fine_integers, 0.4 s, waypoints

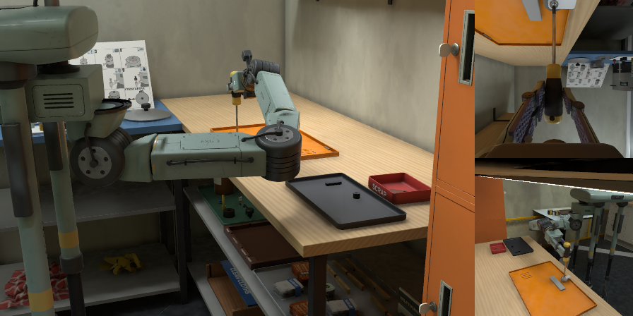R 552 541 186, -20 93 -30, -98 -21 0, 32. Base. Camera 408 -1175 482, 8 95 -29, 100 -9 -2
55246,54118,18567,-16033,12987,11826,3201,0,0,0

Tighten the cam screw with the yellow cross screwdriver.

54932,54041,17932,-13846,14815,9983,123,-3,1,1
